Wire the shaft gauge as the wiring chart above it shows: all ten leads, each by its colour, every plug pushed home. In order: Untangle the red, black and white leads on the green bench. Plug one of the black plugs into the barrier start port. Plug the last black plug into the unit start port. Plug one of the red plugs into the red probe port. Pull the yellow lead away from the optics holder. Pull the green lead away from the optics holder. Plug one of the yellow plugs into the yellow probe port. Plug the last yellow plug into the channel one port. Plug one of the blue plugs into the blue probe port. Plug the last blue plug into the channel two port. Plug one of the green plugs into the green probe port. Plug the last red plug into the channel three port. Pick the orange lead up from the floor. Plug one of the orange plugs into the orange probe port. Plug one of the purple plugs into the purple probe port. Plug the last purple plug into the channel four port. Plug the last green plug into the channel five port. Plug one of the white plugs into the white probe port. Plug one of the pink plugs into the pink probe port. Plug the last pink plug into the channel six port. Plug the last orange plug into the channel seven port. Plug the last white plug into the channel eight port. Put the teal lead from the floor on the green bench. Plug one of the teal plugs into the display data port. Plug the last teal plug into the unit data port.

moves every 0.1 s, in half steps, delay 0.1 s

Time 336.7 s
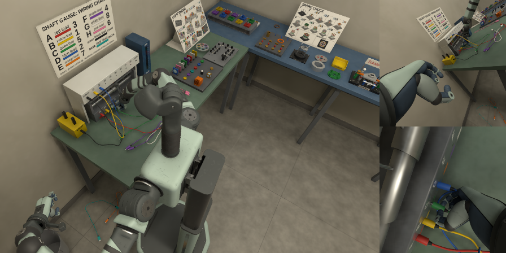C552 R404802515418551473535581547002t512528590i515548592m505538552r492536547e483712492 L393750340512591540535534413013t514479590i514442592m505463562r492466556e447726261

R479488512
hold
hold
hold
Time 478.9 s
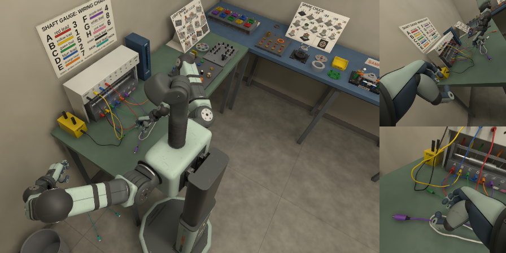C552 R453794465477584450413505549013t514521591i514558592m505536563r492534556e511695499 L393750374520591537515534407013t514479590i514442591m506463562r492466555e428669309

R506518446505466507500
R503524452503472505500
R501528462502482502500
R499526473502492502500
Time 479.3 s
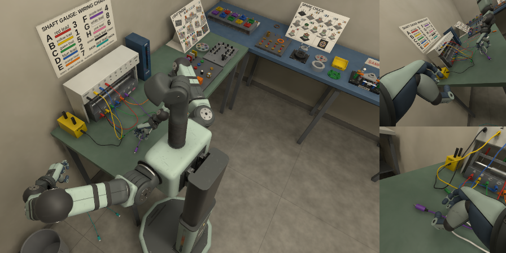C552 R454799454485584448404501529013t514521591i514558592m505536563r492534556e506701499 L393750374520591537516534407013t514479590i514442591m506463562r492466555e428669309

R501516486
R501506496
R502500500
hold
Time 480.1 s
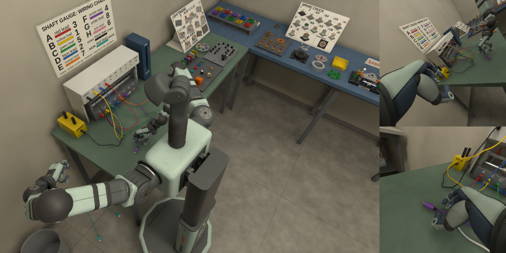C552 R453803450486585449403500526013t514521591i514558592m505536563r492534556e504705499 L393750374520591537515534407013t514479590i514442591m506463562r492466555e428669309

R481526474502496500500
R487526481
R498524491
R503520496
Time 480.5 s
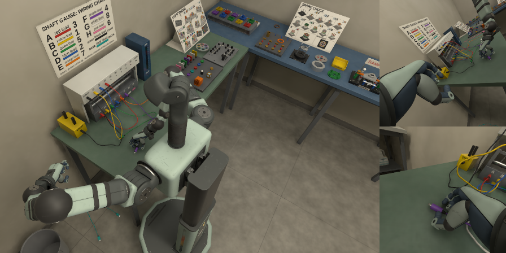C552 R450808446487585449403500524013t514521591i514558592m505536563r492534556e497710496 L393750374520591537516534407013t514479590i514442591m506463562r492466555e428669309

R503516496
R502510498
hold
hold
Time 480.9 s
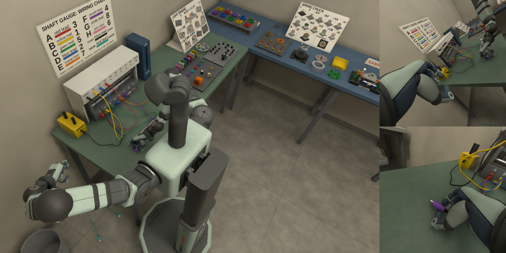C552 R449811445487585449403499524013t514521591i514557591m505536563r492534556e496714496 L393750374520591537515534407013t514479590i514442591m506463562r492466555e428669309

R504500501t500503500i500497500
R504498501t500505500i500495500
R504496501
Ri501495500
Ri501495500
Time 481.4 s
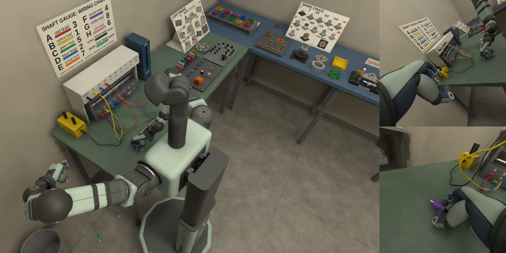C552 R450810446487585449403500524007t515526591i515553591m505536563r492534556e497713496 L393750374520591537516534407013t514479590i514442591m506463562r492466555e428669309

Rt500501500i501495500
Rt500498500i500499500
R502498500t500503498i500496498m500500499r500500499
R502488500t501508496i501492496m500500497r500500497
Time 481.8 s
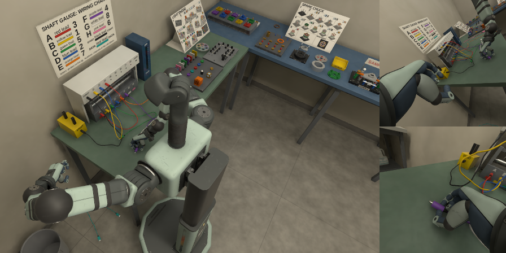C552 R450810446487585449403500524005t514525591i515550592m505536563r492534556e497713496 L393750374520591537515534407013t514479590i514442591m506463562r492466555e428669309

R502476498t501511495i502490495
R502462500m500500497r500500497
R502458500t501510496i502491495m500500497
R502470500r500500498
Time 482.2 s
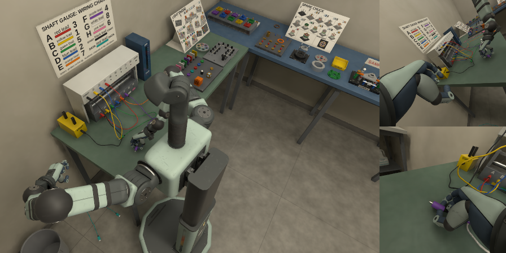C552 R450805446487585449403500524002t514527590i516548591m505536559r492534552e498706496 L393750374520591537515534407013t514479590i514442591m506463562r492466555e428669309

Rm500500497r500500498
Rr500500498
hold
Rm500500498r500501498
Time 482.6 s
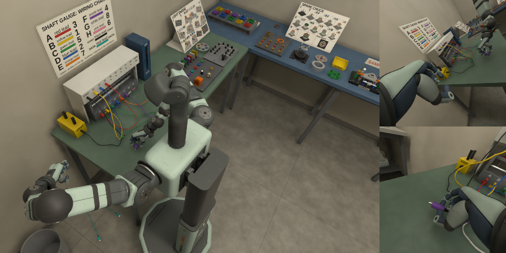C552 R450802446487585449403500524002t514527590i517548591m505537556r492534550e498705496 L393750374520591537516534407013t514479590i514442591m506463562r492466555e428669309

hold
R502498498
Rm500501498r500501499
hold
hold
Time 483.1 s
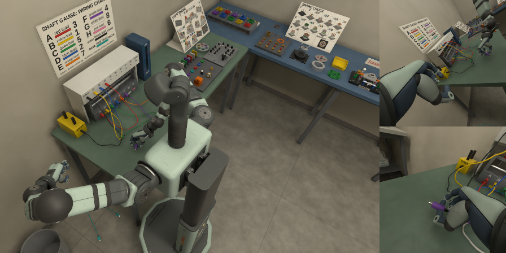C552 R450802445487585449403500524003t514527590i517548591m505537553r492535548e498705496 L393750374520591537516534407013t514479590i514442591m506463562r492466555e428669309

R503478505496500501500t503514493i501488492r500501499
R506452511489502502500i501487492
R508424520483504505500t503515493i502486492
R511408527478504506500
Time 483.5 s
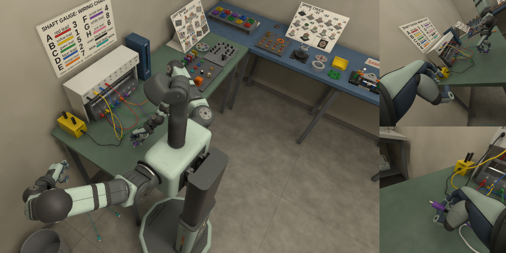C552 R450794447485581444403500525002t514528590i515548591m505538553r492536547e504698497 L393750374520591537516534407013t514479590i514442591m506463562r492466555e428669309

R512398531478506508500
R513398535478508508500
R515404546478512508500
R518412556478518506500
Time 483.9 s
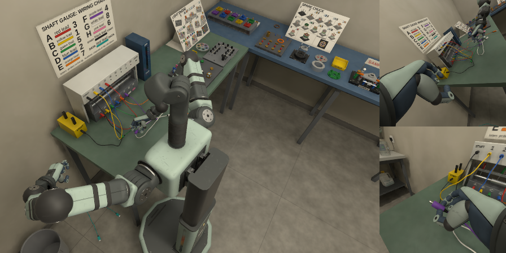C552 R452775453479572434405499530002t514528590i515548591m505538553r492536547e517688498 L393750374520591537515534407013t514479590i514442591m506463562r492466555e428669309

R520418567480524508500
R523420572480526508500
R524422574480528510500
R524422574482530511500
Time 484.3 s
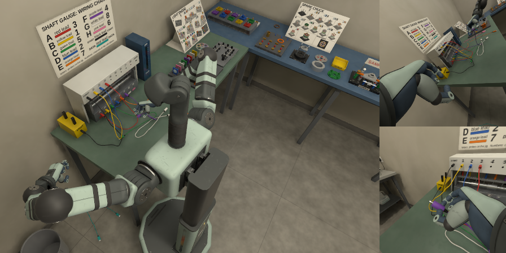C552 R456756469461558429412500548002t514528590i515548591m505538553r492536547e543679495 L393750374520591537515534407013t514479590i514442591m506463562r492466555e428669309

R521428569484530509500e559472469
R516436564486528508500e519456465
R506454554490530500500e485448464
R495474544493532493500t501515492i503486491e464446466
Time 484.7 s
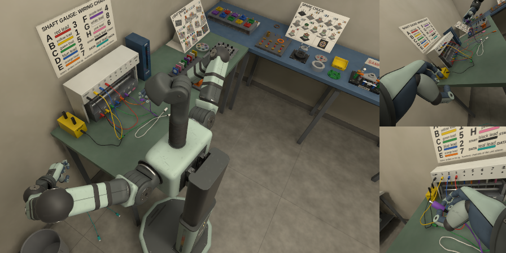C552 R458743482446549432422501563002t514528590i515548591m505538553r492536547e550673490 L393750374520591537515534407013t514479590i514442591m506463562r492466555e428669309

R488490532494534487500e442446464
R482500527495534483500e422446460
R481504525495534483500e425454459
R481502525493534482500
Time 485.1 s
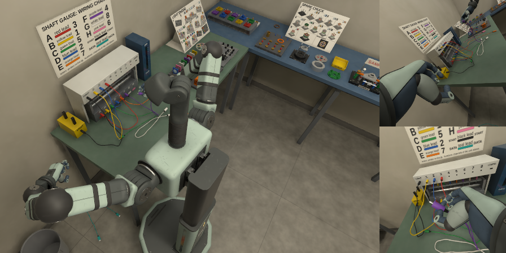C552 R455742489436553444440512580002t513528590i516548591m505538553r492536547e540662482 L393750374520591537516534407013t514479590i514442591m506463562r492466555e428669309

R483504525491534484500
R484504528491534484500
R482504527489534484500
R481502527489534484500
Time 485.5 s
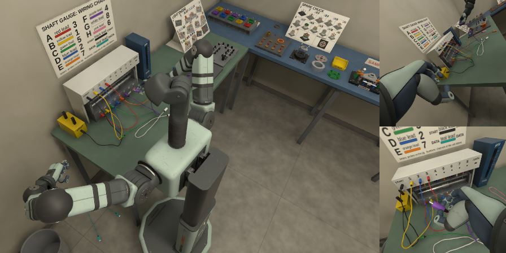C552 R450743495431558457463523590002t513528590i516548591m505538553r492536547e528655473 L393750374520591537515534407013t514479590i514442591m506463562r492466555e428669309

R481504527487534485500
R482504527486534487500
R482504527486534489500
R482506527484534489500
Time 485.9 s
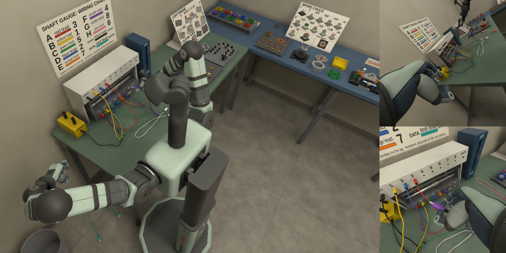C552 R445744501428562469489534593002t513528590i516548591m505538553r492536547e517652465 L393750374520591537516534407013t514479590i514442591m506463562r492466555e428669309

R481508527482532486500
R477512526481530484500
R473516521479528482500
R471520521477526481500
